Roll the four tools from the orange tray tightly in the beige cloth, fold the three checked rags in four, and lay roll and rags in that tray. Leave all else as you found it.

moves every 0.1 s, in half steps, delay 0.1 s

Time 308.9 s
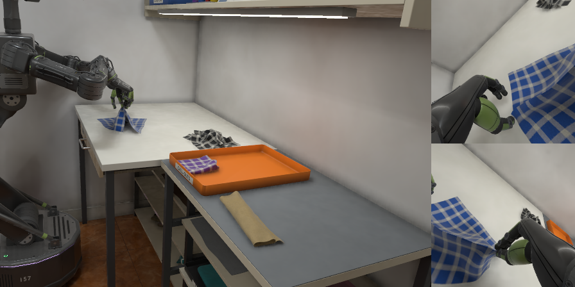C518 R396595681501600500594498535000t514539625i524549625m507551626r490543556l478542551e387560597 L382609735501600501405501469046t515484625i524423626m506423625r490459566l479461560e301566779

R481480486500510500500 L505500487500516500500
R486484491500506500500 L502500490500512500500
R491492494500504500500
L500498498
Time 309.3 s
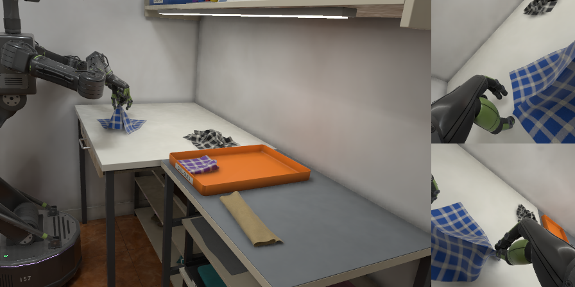C518 R393592678502600501596498530000t514539625i524549625m507551626r490543556l478542551e387559597 L383609733501600501403501477046t515484625i524423626m506423625r490459566l479461560e301566778

hold
hold
hold
hold
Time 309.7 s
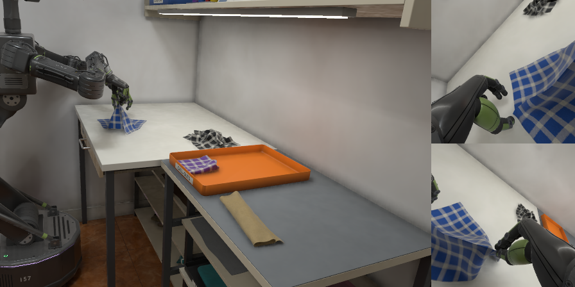C518 R393592678502600500596498529000t514539625i524549625m507551626r490543556l478542551e387559597 L383609733501600501403501477046t515484625i524423626m506423625r490459566l479461560e301566778

hold
hold
L499504494500504500500
L503510488500510500500
L506516483500516500500
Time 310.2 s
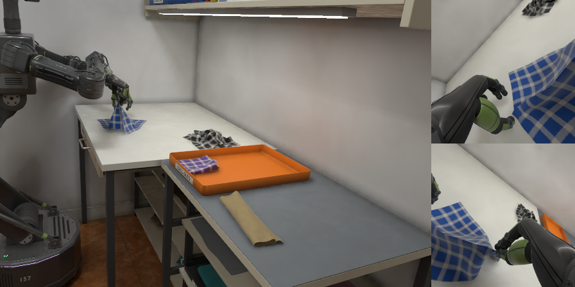C518 R393592678502600500596498529000t514539625i524549625m507551626r490543556l478542551e387559597 L383610732501600501402501479046t515484625i524423626m506423625r490459566l479461560e301566778

L508522481500520500500
L506524483500518500500
L505524485500514500500
L502524490
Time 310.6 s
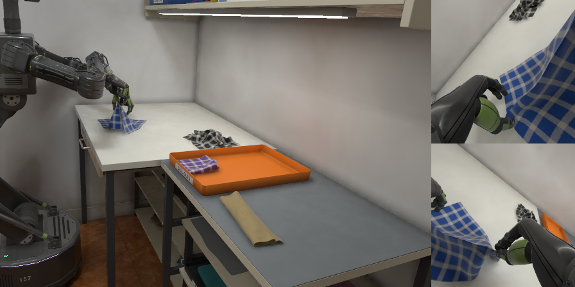C518 R393592678502600500596498529000t514539625i524549625m507551626r490543556l478542551e387559597 L385615728501600500400501492046t515484625i524423626m506423625r490459566l479461560e302568777

L499524496
L498522500500502498500
L498518500
L498512500500500500500
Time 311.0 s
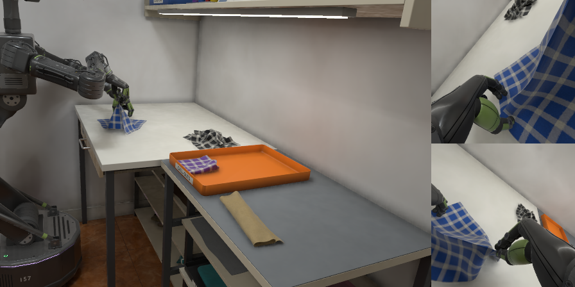C518 R393592678502600500596498529000t514539625i524549625m507551626r490543556l478542551e387559597 L386621727502600501400502495046t515484625i524423626m506423625r490459566l479461560e302570776

L498508500
hold
L498502500
hold
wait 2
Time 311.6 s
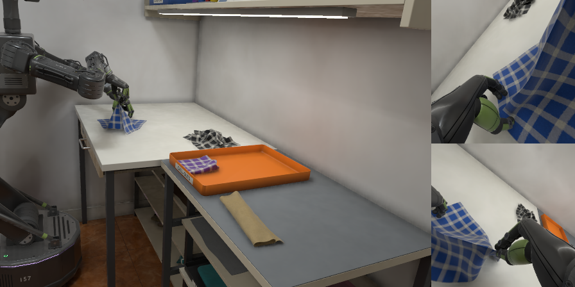C518 R393592678502600500596498529000t514539625i524549625m507551626r490543556l478542551e387559597 L386622727501600500400501494046t515484625i524423626m506423625r490459566l479461560e302571776

Lm501499500
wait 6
Lm499500500
hold
hold
hold
Lt501499499
hold
hold
hold
hold
Lt500500501i497504500m498504501
Li498503501
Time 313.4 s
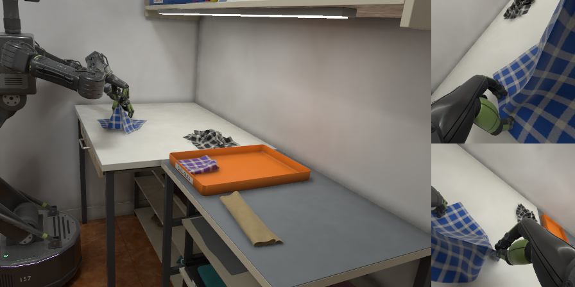C518 R393592678502600500596498529000t514539625i524549625m507551626r490543556l478542551e387559597 L386622727502600500400502494045t515483624i524424625m506423625r490459566l479461560e302571776

Lm498504501
Li500503501m499504501
Li500503501
Li500503501m500504501
Li500504500m500504501
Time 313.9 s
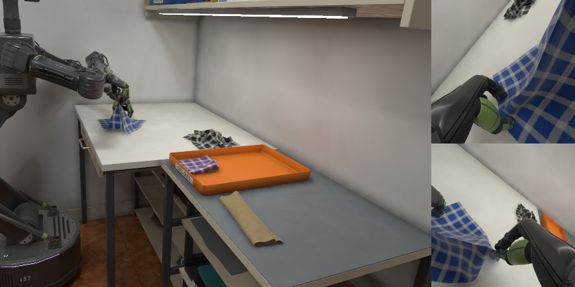C518 R393592678502600500596498529000t514539625i524549625m507551626r490543556l478542551e387559597 L386622727502600500400502494041t515484625i522428627m504429626r490459566l479461560e302571776

Li500505500m500504501
Li500506499m500505500
Li500506500m500505500
Li499506499m500505499
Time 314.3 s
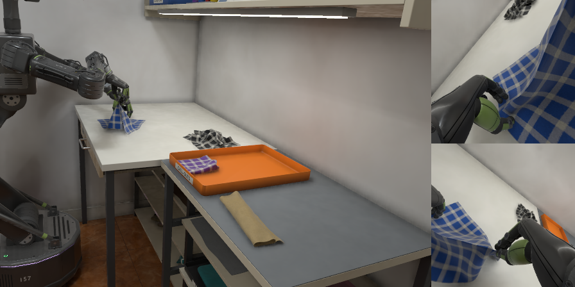C518 R393592678502600500596498529000t514539625i524549625m507551626r490543556l478542551e387559597 L386622727502600500400502494035t515483625i522433627m504434627r490459566l479461560e302571776

Li499506499m500505499
Li499506499m500505499
hold
hold
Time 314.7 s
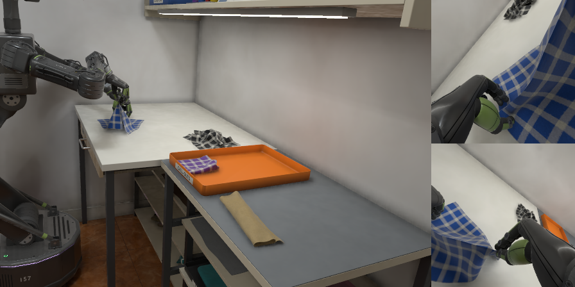C518 R393592678502600500596498529000t514539625i524549625m507551626r490543556l478542551e387559597 L386622727502600500400502494029t515483625i521439626m504440626r490459566l479461560e302571776

hold
hold
Li500497500m500496500
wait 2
Li500497500m500496500
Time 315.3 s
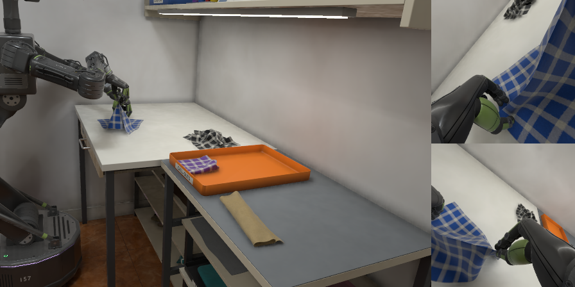C518 R393592678502600500596498529000t514539625i524549625m507551626r490543556l478542551e387559597 L386622727502600500400502494028t515483624i521440626m504439625r490459566l479461560e302571776

Li500497500
Li500497500m500496500
Li500497500m500496500
Li500497500m500496500
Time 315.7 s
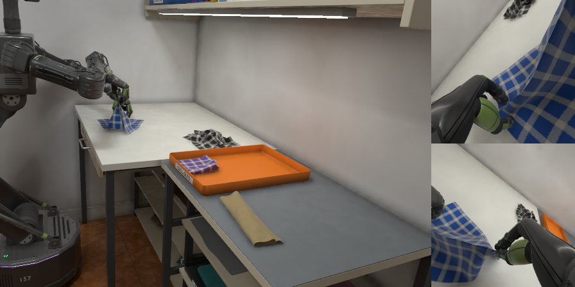C518 R393592678502600500596498529000t514539625i524549625m507551626r490543556l478542551e387559597 L386622727501600500400501494032t515482624i521437625m504434625r490459566l479461560e302571776

Li500497500m500496500
Li500497500m500495500
Li500496500m500495500
Li500496500m500495500
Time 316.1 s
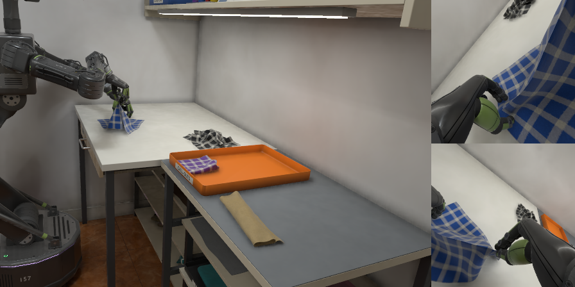C518 R393592678502600500596498529000t514539625i524549625m507551626r490543556l478542551e387559597 L386622727501600500400501494037t515482624i521433625m504429625r490459566l479461560e302571776

Li500496500m500494501
Li500495500
Li500495500m500496500
Li500495500
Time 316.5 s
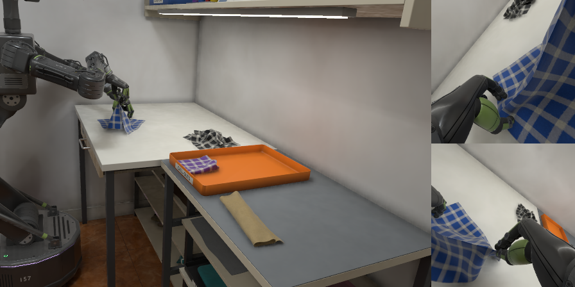C518 R393592678502600500596498529000t514539625i524549625m507551626r490543556l478542551e387559597 L386622727501600500400501494042t515483624i521427625m504424625r490459566l479461560e302571776

Li500495500
L496500499500498500500
L497496497500496500500
L497494497500496500500
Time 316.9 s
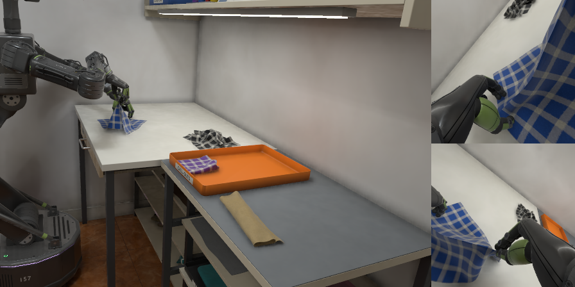C518 R393592678501600500596498529000t514539625i524549625m507551626r490543556l478542551e387559597 L386622727501600500400501493046t515483624i521423625m504422625r490459566l479461560e302571776

L497492497500496498500
L497492497500496498500
hold
L498496500
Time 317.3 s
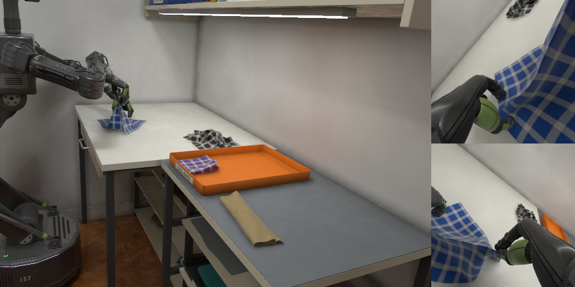C518 R393592678502600500596498529000t514539625i524549625m507551626r490543556l478542551e387559597 L385621727502600500400502491046t515483625i521422625m504422625r490459566l479461560e302571775

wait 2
L498498498
L497498495e504494501
L495496495
L495496495
hold
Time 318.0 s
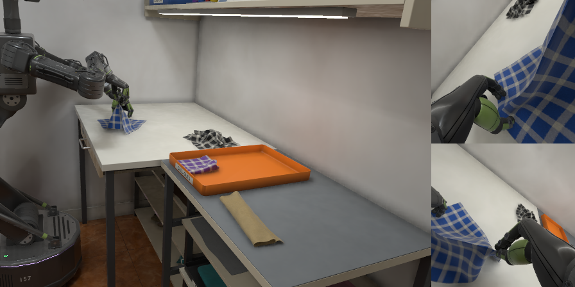C518 R393592678502600500596498529000t514539625i524549625m507551626r490543556l478542551e387559597 L385621726502600501400502491046t515483625i521422625m504422625r490459566l479461560e302570776

hold
hold
Lt500494500i503504500m503504500
hold
Li502504500m502504500
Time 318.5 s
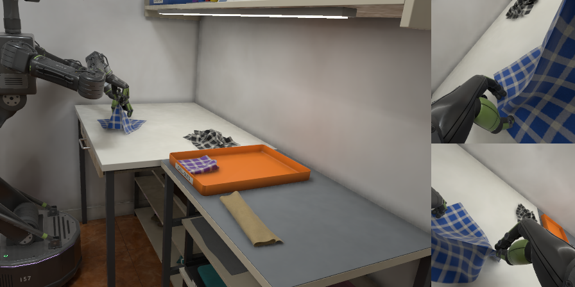C518 R393592678502600500596498529000t514539625i524549625m507551626r490543556l478542551e387559597 L385621726502600500400502491039t515479625i523425625m506425625r490459566l479461560e302571776

Lt500495500i501505500m500504500
Lt500496500i500505500m500505500
Lt500496500i500505500
Lt500496500i500505500m500504500
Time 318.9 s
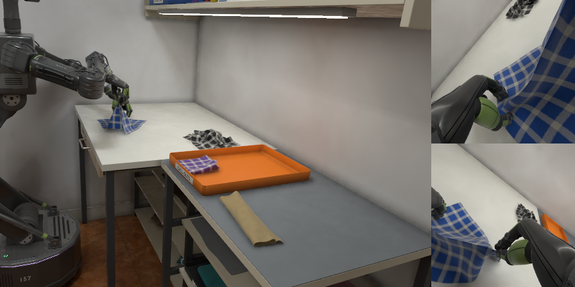C518 R393592678502600500596498529000t514539625i524549625m507551626r490543556l478542551e387559597 L385621726502600500400502491030t515475625i524430625m506429625r490459566l479461560e302571776

Lt500496500i500505500m500504500
Lt499495500i500505500m500504500
Lt499495500i500505500m500505500
Lt500495500i500505500m500504500
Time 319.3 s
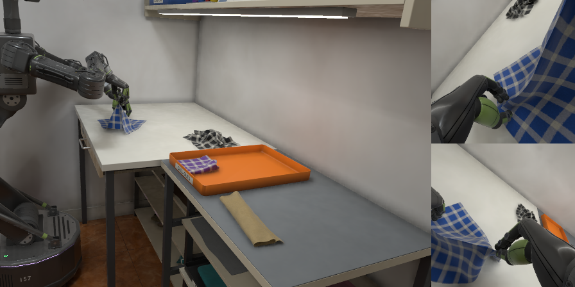C518 R393592678502600500596498529000t514539625i524549625m507551626r490543556l478542551e387559597 L385621726502600500400502491020t515470625i524436625m506434625r490459566l479461560e302571776

Lt500495500i500505500m500505500
Lt500495500i500506500m500505500
Lt500495500i500506500m500505500
Lt500495500i500506500m500505500
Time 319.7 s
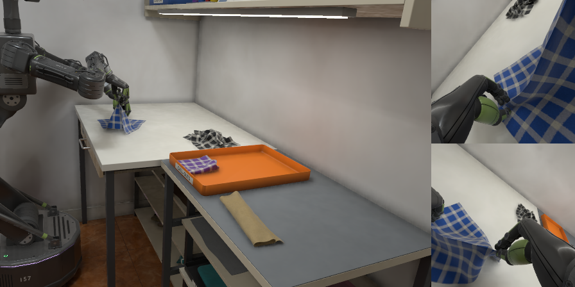C518 R393592678502600500596498529000t514539625i524549625m507551626r490543556l478542551e387559597 L385621726502600500400502491008t515464625i524442626m506440625r490459566l479461560e302571776

Lt500495500i500506500m500505500
Lt500494499i500506499m500505500
Lt500493499i500507498m500505500
Lm500506500
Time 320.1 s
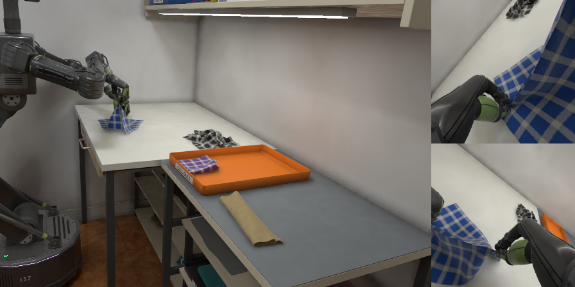C518 R393592678502600500596498529000t514539625i524549625m507551626r490543556l478542551e387559597 L385621726502600500400502491000t515461625i525448626m507445626r490459566l479461560e302571776

Lt500497499i499503499m500506499
Li498502500m500508499
Lt500491497i497504499m499505497
Lt501483495i497507498m499506496r500500498l500500498
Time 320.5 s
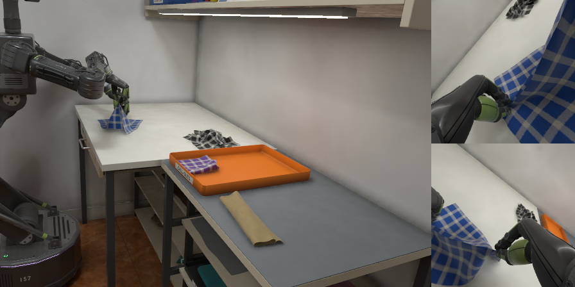C518 R393592678502600500596498529000t514539625i524549625m507551626r490543556l478542551e387559597 L385621726502600501400502491000t515464626i525448626m507449627r490459566l479461560e302571776

Lt502476492i497510496m498509495r500500497l501500497
Lt502476492i497511496m499510495
Lt502477491r500500497l501499497
Lr500500497
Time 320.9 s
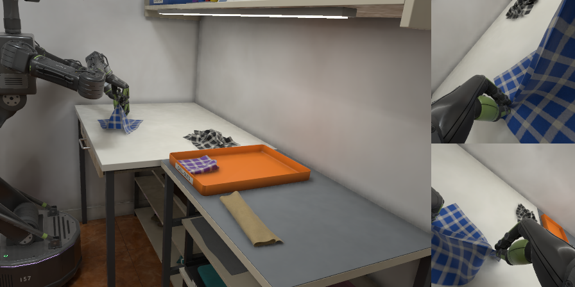C518 R393592678502600500596498529000t514539625i524549625m507551626r490543556l478542551e387559597 L385621726502600500400502491000t515462626i524449626m507447627r490460563l479461557e302571776

Lt502476491l500500498
Lr500500497l500500498
Lm498511494l500500498
Lr500499497l500499498
L498496500l500499498
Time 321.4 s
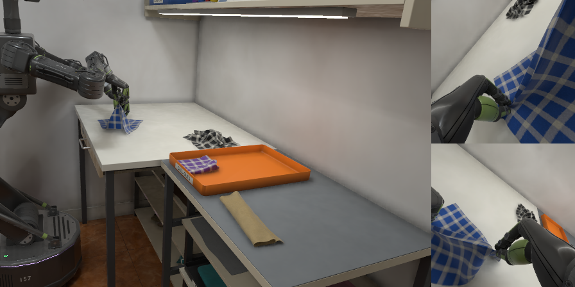C518 R393592678502600500596498529000t514539625i524549625m507551626r490543556l478542551e387559597 L385621726502600500400502491000t514462626i524449626m506447626r490459559l479460553e302571776

L496492499r500499498l500499498
L496484501500498500500
L495478503r499499499l500499499
L495474503500498500500
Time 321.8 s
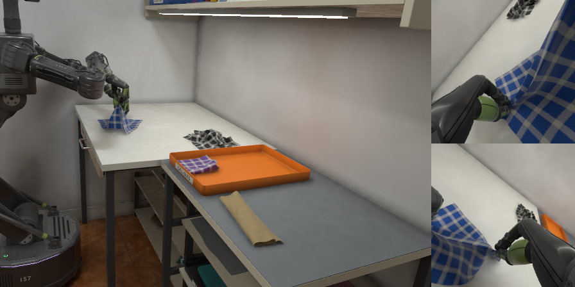C518 R393592678502600500596498529000t514539625i524549625m507551626r490543556l478542551e387559597 L384618726502600500401502490000t514462626i524449626m506447626r490458557l478459551e302570776

L495472503500496500500r499499499
L495474503r500499499
L495480503500498500500
L498486502
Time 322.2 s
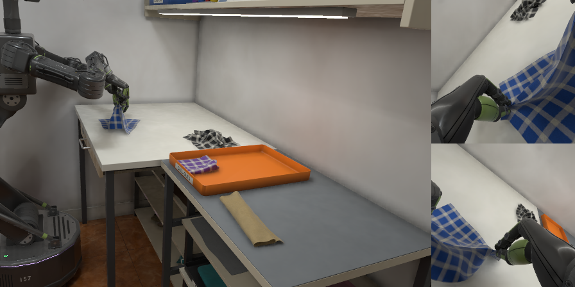C518 R393592678502600500596498529000t514539625i524549625m507551626r490543556l478542551e387559597 L383613727502600500401502488000t514462626i524449626m506447626r490457556l478458551e302568777

L498492500
hold
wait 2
R496496499 L494492499500498500500
R496494499500498500500 L490484500500496500500
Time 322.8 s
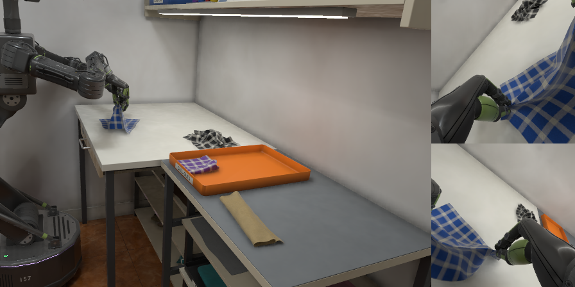C518 R393592678501600500596498529000t514539625i524549625m507551626r490543556l478542551e387559597 L383612727501600500401501487000t514462626i524449626m506447626r490457556l478458551e302567777

R494490499500496500500 L485470501500494500500
R491488496500496500500 L481462502500492500500
R489486494500496500500 L475456501500490500500
R489486494500494500500 L473454500500488500500
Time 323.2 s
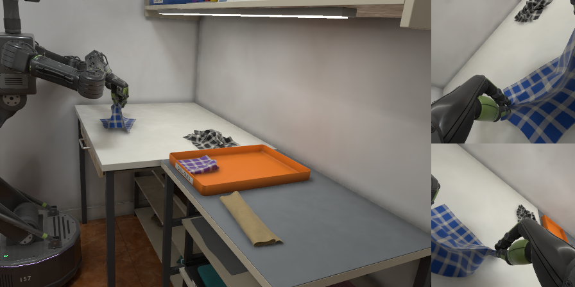C518 R392590678501600500595498532000t514539625i524549625m507551626r490543556l478542551e387559597 L381607727502600500401502483000t514462626i524449626m506447626r490457556l478458551e302566778

R491486496500494500500 L473452500500488500500e503476507
R491486496500494500500 L473452500500488500500
R489486496500494500500 L471456500500488500500
R487486495500494500500 L470458498500488500500
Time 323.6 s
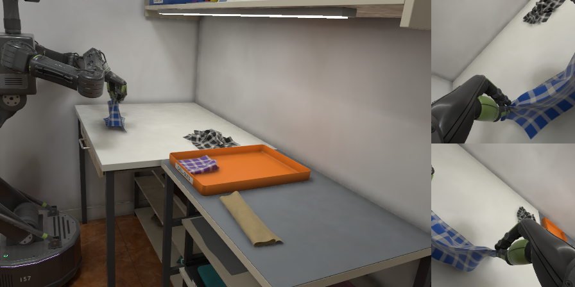C518 R390588677501600500593498536000t514539625i524549625m507551626r490543556l478542551e387557595 L375598727502600500403502475000t514462626i524449626m506447626r490457556l478458551e301561780

R485486495500494500500 L468460495500486500500
R485486493500494500500 L469462493502484502500
R487486493500494500500 L471466492502484502500
R489488494500494500500e500490492 L473468492500486500500
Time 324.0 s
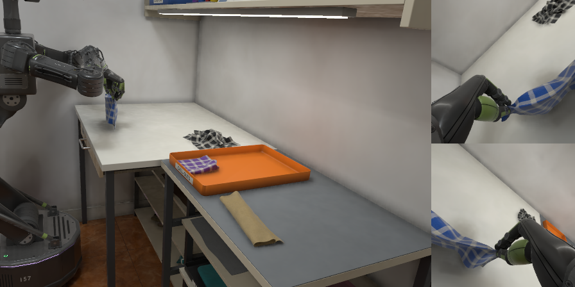C518 R387585676502600500591498540000t514539625i524549625m507551626r490543556l478542551e387556594 L368588727501600501407502463000t514462626i524449626m506447626r490457556l478458551e304557780

R491490496e501490494 L479476493500490500500
R492494498500498500500 L487482495500494500500
R494496499 L492490498
hold
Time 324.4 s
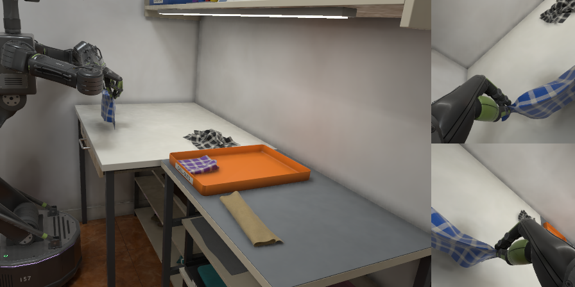C518 R386584675502600501590498543000t514539625i524549625m507551626r490543556l478542551e387555593 L365584725502600501410502457000t514462626i523449626m506447626r490457556l478458551e305556779

hold
hold
hold
hold
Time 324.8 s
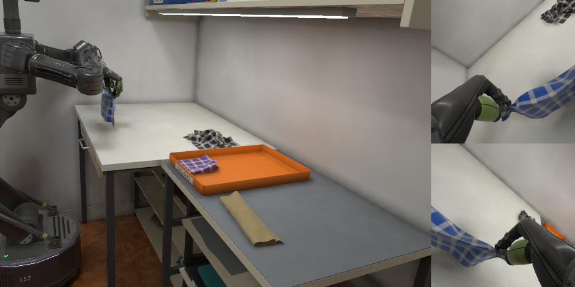C518 R386583675502600501590498543000t514539625i524549625m507551626r490543556l478542551e387555593 L364584725501600501410502457000t514462626i523449626m506447626r490457556l478458551e305556779

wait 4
R500500500 L500500502
R502500498 L499500504
R504502499 L500502508
R506504499 L502504511
R510508500 L506506510
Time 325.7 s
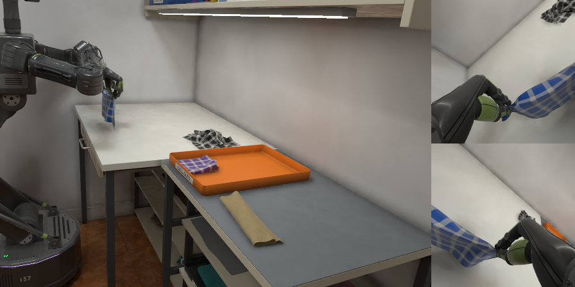C518 R387584675502600501590498543000t514539625i524549625m507551626r490543556l478542551e387555593 L365585727501600501410502457000t514462626i523449626m506447626r490457556l478458551e303556780

R512508503 L509508508
R513510505 L511510506
R511512504 L511512506
R509510504 L509510504
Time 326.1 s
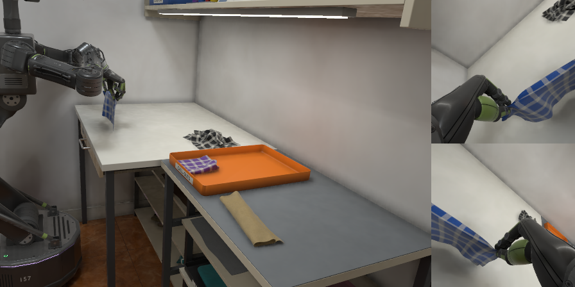C518 R390587676501600500590498543000t514539625i524549625m507551626r490543556l478542551e386556592 L367587729501600501410502457000t514462626i524449626m506447626r490457556l478458551e303557780

R505506503 L507506504
R502502502
hold
hold
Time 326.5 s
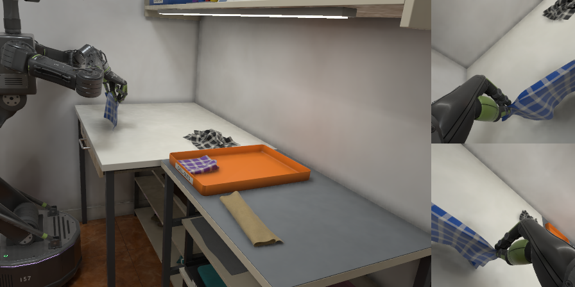C518 R391588677501600501590499543000t514539625i524549625m507551626r490543556l478542551e386557592 L369588729501600501410502457000t514462626i524449626m506447626r490457556l478458551e303558780

hold
hold
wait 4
R498500498 L500502500
R498506498 L502504502
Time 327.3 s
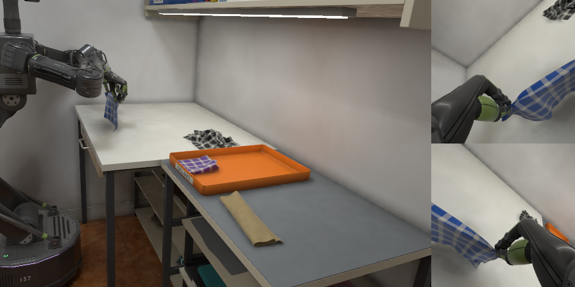C518 R391588677501600501590498543000t514539625i524549625m507551626r490543556l478542551e386557592 L369589729502600501410502457000t514462626i524449626m506447626r490457556l478458551e303558780

R498512498 L503508503
R498514500 L505510505
R498514500 L505512505
R498514498 L505510505
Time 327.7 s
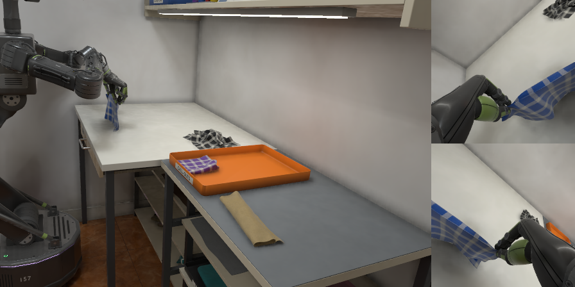C518 R391591677501600501590498543000t514539625i524549625m507551626r490543556l478542551e386558592 L370591730501600501410501457000t514462626i524449626m506447626r490457556l478458551e302559780

R498512498 L505508505
R497508497 L503504503
L500502502
hold
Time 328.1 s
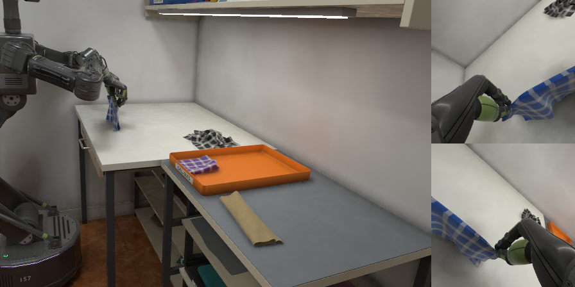C518 R391593676501600501590498543000t514539625i524549625m507551626r490543556l478542551e385560591 L371593731501600501410502457000t514462626i524449626m506447626r490457556l478458551e302560780

L498498500
hold
hold
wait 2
R505500503500500502500 L503500503500500502500
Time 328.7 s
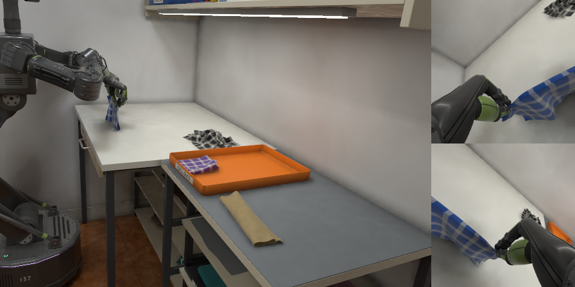C518 R391593676501600501590498543000t514539625i524549625m507551626r490543556l478542551e385560591 L371593731501600501410502457000t514462626i524449626m506447626r490457556l478458551e302560780

R513502507497500505500 L511504506497500505500
R524506511496500511500 L520508511494500511500e509492498
R534508513495500515500 L528512514493500515500
R538510514492500517500 L531514517492500517500
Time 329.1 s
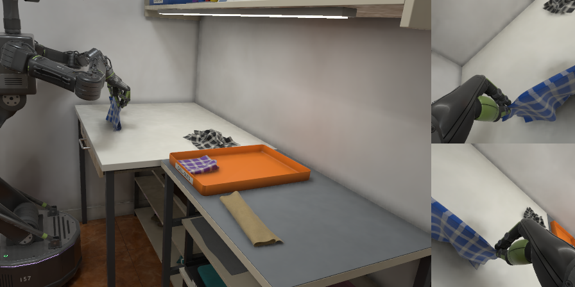C518 R395595678495600498590505543000t514539625i524549625m507551626r490543556l478542551e386560593 L374594733495600498410495457000t514462626i524449626m506447626r490457556l478458551e303559780

R537512516492500517500 L531516517492500517500
R535516516492500517500 L531520517492500517500
R534522513492500519500e506496530 L530526515492500519500
R534526513489500520500 L530528515491500521500
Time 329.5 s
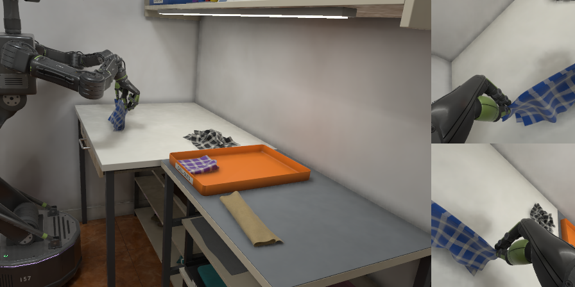C518 R402598682482598492589520542000t514539625i524549625m507551626r490543556l478542551e387559598 L381599736482598491411480458000t514462626i524449626m506447626r490457556l478458551e307559777

R534528513489500520500 L528530514491500521500
R534530513492500519500 L528532514491500521500
R532530513492500519500 L528534514490500518500
R530530511490500518500 L526532514490500518500
